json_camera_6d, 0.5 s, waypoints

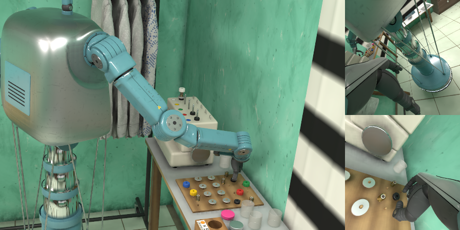R 241 237 1919, -6 92 40, 25 -37 89, 17, tips 17 25 106, 17 69 108, 6 43 74. L -517 34 2172, -13 88 45, -61 -43 67, 96, tips 15 12 123, 21 -106 124, 4 -106 125. Base. Camera 1752, 6 -92 -40
{"right": {"position": [0.241, 0.237, 1.919], "rotation": [-0.967, -0.153, 0.205, 0.249, -0.372, 0.894], "gripper": 0.017, "thumb": [0.017, 0.025, 0.106], "index": [0.017, 0.069, 0.108], "middle": [0.006, 0.043, 0.074]}, "left": {"position": [-0.517, 0.034, 2.172], "rotation": [-0.781, 0.188, -0.595, -0.611, -0.428, 0.666], "gripper": 0.096, "thumb": [0.015, 0.012, 0.123], "index": [0.021, -0.106, 0.124], "middle": [0.004, -0.106, 0.125]}, "base": [0.000, 0.000, 0.000]}

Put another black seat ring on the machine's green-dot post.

{"right": {"position": [0.236, 0.253, 1.935], "rotation": [-0.967, -0.153, 0.206, 0.249, -0.371, 0.894], "gripper": 0.011, "thumb": [0.017, 0.027, 0.106], "index": [0.018, 0.066, 0.107], "middle": [0.006, 0.044, 0.074]}, "left": {"position": [-0.517, 0.034, 2.173], "rotation": [-0.781, 0.189, -0.595, -0.611, -0.428, 0.666], "gripper": 0.096, "thumb": [0.015, 0.012, 0.123], "index": [0.021, -0.106, 0.124], "middle": [0.004, -0.106, 0.125]}, "base": [0.000, 0.000, 0.000]}
